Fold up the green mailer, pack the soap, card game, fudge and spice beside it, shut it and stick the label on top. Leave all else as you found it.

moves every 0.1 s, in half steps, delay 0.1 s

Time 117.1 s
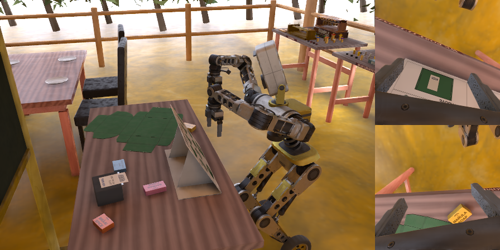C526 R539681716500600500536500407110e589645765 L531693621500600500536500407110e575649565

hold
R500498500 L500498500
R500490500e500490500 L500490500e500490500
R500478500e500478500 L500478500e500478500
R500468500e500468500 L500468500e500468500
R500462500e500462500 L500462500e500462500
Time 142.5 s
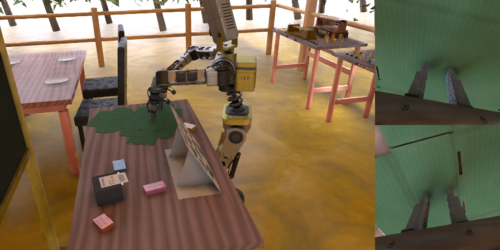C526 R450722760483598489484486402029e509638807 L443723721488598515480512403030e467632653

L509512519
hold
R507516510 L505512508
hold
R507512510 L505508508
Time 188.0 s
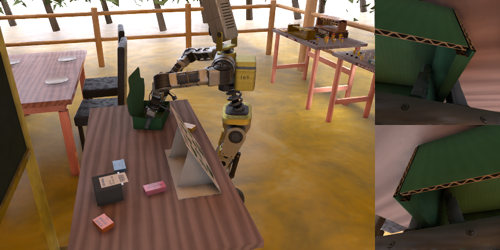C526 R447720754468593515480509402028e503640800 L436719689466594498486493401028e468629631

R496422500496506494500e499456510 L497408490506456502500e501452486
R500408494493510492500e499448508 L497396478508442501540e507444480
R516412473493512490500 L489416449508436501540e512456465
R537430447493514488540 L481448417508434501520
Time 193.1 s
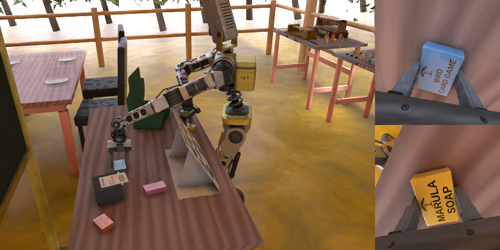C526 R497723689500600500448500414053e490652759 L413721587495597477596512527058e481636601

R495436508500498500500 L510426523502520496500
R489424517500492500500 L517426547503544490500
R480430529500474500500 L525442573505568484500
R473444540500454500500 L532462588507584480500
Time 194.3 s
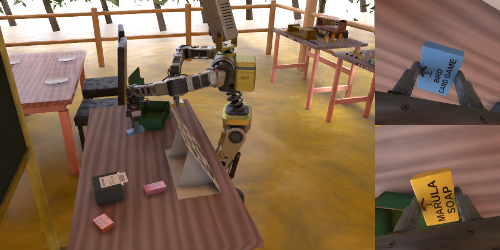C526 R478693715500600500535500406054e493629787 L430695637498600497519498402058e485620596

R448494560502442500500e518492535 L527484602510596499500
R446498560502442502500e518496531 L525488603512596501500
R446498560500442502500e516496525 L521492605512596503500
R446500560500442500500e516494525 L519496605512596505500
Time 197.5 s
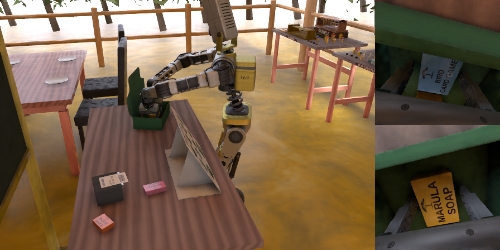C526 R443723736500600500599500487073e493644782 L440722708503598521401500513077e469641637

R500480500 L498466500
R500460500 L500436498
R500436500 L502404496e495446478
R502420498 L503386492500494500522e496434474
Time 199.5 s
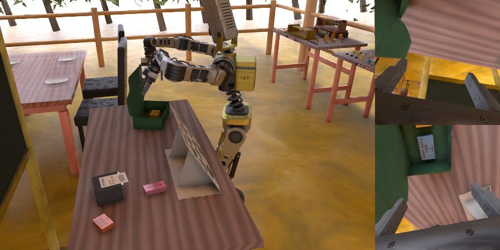C526 R445650705500596471600500501110e489613775 L436650659448584482530499405099e486605599

R497488486 L497486482502480504500
hold
hold
R500500500
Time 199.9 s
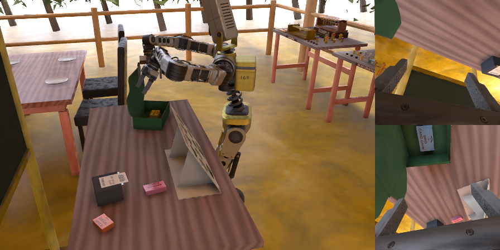C526 R444648702501595469600500502110e489613773 L436648655449583477542501409099e486604599

hold
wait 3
B499500498
B496500492
B492500484
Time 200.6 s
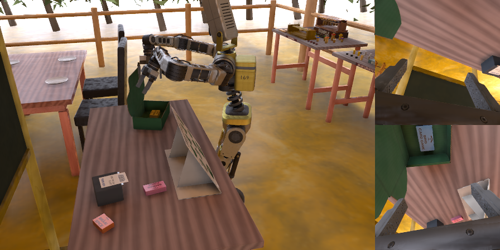C526 R444648703500595469600500501110e490613774 L436648656449583477541501409099e485604600

B488500476
L500500502 B484500468
R500500502 L500500502 B480501460
B476501453
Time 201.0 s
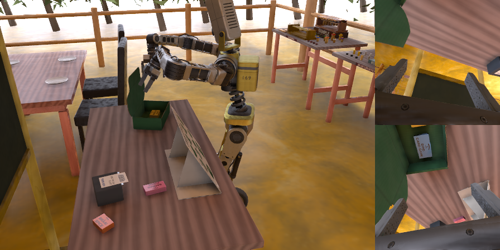C526 R450648710498595469600500495110e499613777 L438648664447583481535501406099e484604604

B472501446
B469502440
L502500502 B467502434
R502500500 B465502430
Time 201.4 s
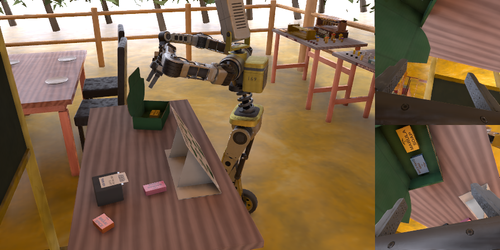C526 R465648725493595469598500479110e524613784 L446648681445583489520501402099e481604615

L500500502 B463503426
B461503423
B460503420
B459503419
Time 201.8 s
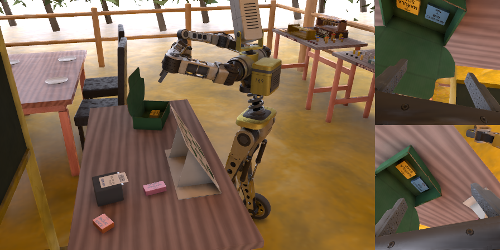C526 R489648742487595472590500457110e560613786 L461648704444583502497501400099e480604631

B459503418
R500500500 B459503418
B459503419
B460503421
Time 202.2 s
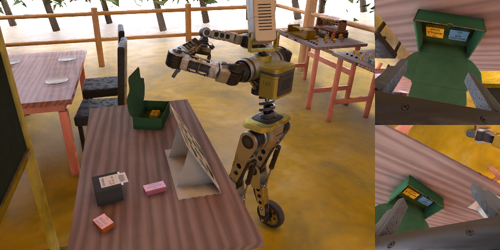C526 R524648754479595477575500434110e609613775 L486648726447583517470500405099e486604653

B462503424
B464503428
R498500500 B466502432
B468502437
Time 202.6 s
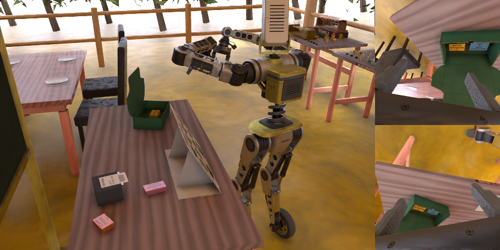C526 R554648757474595482558500419110e641613758 L510648738452583529449500414099e493604666

B471501443
L498500498 B474501449
R498500500 B478501456
L498500500 B482501463
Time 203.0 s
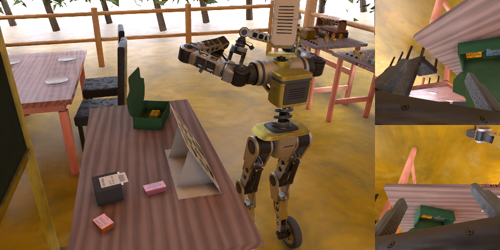C526 R574648755472595486545500411110e657613746 L528648742457583536436501423099e499604673

B485500471
R498500500 B489500479
R498500500 L498500500 B494500488
B497500496
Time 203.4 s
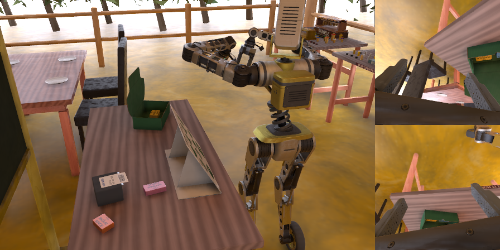C526 R585648752471595489536500407110e667613735 L539648744461583540429501429099e503604678

B494500506
B486500518
B476499530
R498498494 L497498492500500500500 B467499540
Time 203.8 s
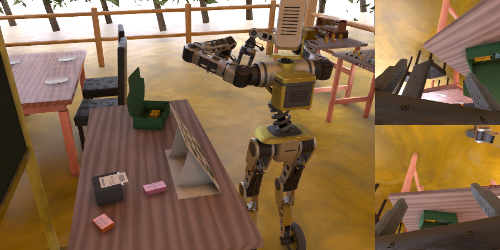C526 R584648749471595488538500407110e666613733 L537648740460583539431500428099e503604672

R498498496 B459498550
R498500496 B451497558
B445497565
B441497571
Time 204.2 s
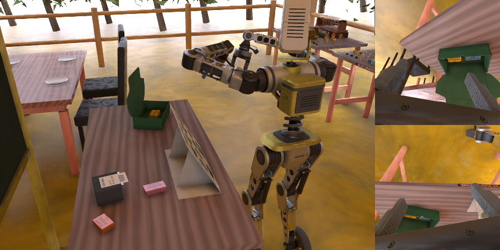C526 R572648725473595484551500414110e656613721 L527648709455583533442500419099e504605638

L500500498 B439496576
B437495578
R500498500 B437495577
L502498500 B438495575
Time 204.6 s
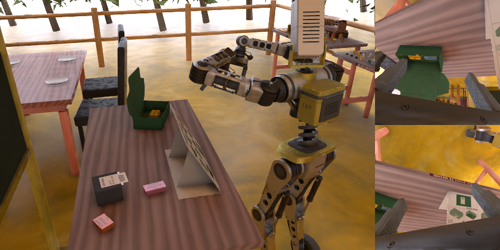C526 R561648686478595478569500428110e644613701 L521648660449583522462501408099e515605585

B441496572
B445497568
B451497561
R500502504 B457497552
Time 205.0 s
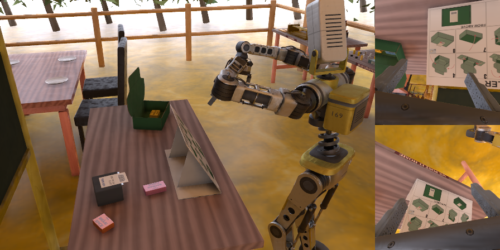C526 R560648646483595474583500445110e637613679 L527648612445583510483501401099e536605538

L500500504 B465498543
B474499532
R500500502 L498502504 B483500521
B493500510
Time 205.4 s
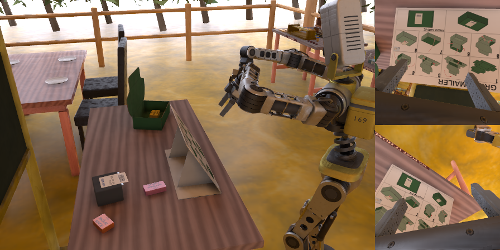C526 R564648622486595472590500456110e636613666 L536648584444583503496501400099e555605512

R500500504 L498502504
R498502504
hold
hold
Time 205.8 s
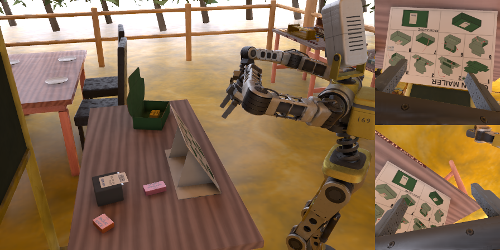C526 R564648620487595472591500458110e636613665 L537648582444583501498500400099e557605510

hold
hold
hold
B504500504
B512500513
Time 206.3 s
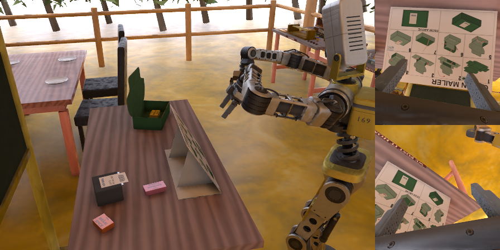C526 R565648620487595472591500458110e635613665 L537648582444583501498500400099e557605509

B522500525
B531501536
L496502498 B540502545
R498500498 B548503554
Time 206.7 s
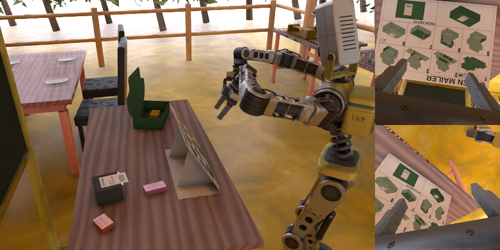C526 R554648618489595471593500464110e622613667 L529648577444583497505500400099e554605507

B554503562
R496502498 L498502500 B559503568
B563504573
B566505576
